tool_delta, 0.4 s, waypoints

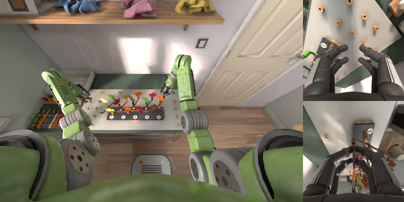R 91 581 455, -30 95 -3, -1 -3 -100, 0, tips 18 -5 147, 18 9 147, -18 6 147, -18 -8 147. L -494 643 444, 17 98 12, -59 0 81, 27, tips 19 21 147, 18 -22 147, -18 -21 147, -18 21 147. Base. Head 0 57. Camera 1626, 0 84 54, 100 0 0

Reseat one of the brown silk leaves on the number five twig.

R505502496503488499501t500506496i500490495m500488495r500511494 L500500500500500500501t500500500m500500500r500500500 B500500500 E500500
